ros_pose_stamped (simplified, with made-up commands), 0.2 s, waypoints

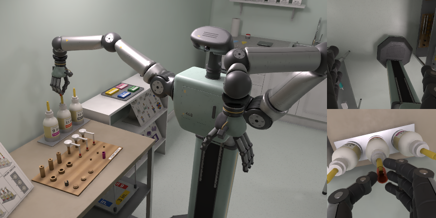R 202 -853 268, 8 0 -100, 99 6 8, 13, tips 0 -15 145, 23 12 146, 0 16 147, -23 12 146. L 425 233 420, 0 0 -100, 0 -100 0, 126, tips 0 76 145, 23 -74 147, 0 -74 147, -23 -74 147. Base. Camera 1174 481 940, -75 -49 -44, -56 82 5
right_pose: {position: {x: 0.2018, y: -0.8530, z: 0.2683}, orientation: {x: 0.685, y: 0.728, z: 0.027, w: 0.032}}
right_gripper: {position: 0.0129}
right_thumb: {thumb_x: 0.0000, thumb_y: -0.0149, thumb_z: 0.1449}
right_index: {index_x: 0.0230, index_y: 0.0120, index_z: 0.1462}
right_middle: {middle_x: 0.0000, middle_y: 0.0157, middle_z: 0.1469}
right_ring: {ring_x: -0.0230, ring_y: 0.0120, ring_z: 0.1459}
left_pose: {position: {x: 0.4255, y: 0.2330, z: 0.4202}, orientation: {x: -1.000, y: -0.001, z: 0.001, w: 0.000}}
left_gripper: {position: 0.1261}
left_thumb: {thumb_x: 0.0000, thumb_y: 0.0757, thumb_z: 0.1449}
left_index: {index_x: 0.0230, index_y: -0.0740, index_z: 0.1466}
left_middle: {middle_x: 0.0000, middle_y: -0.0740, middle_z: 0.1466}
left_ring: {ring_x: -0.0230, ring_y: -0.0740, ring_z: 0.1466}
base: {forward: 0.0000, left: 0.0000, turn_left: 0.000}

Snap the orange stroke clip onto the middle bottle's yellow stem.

right_pose: {position: {x: 0.2013, y: -0.8535, z: 0.2580}, orientation: {x: 0.685, y: 0.728, z: 0.027, w: 0.032}}
right_gripper: {position: 0.0000}
right_thumb: {thumb_x: 0.0000, thumb_y: -0.0119, thumb_z: 0.1438}
right_index: {index_x: 0.0230, index_y: 0.0123, index_z: 0.1462}
right_middle: {middle_x: 0.0000, middle_y: 0.0107, middle_z: 0.1451}
right_ring: {ring_x: -0.0230, ring_y: 0.0119, ring_z: 0.1459}
left_pose: {position: {x: 0.4251, y: 0.2331, z: 0.4203}, orientation: {x: -1.000, y: -0.001, z: 0.001, w: 0.000}}
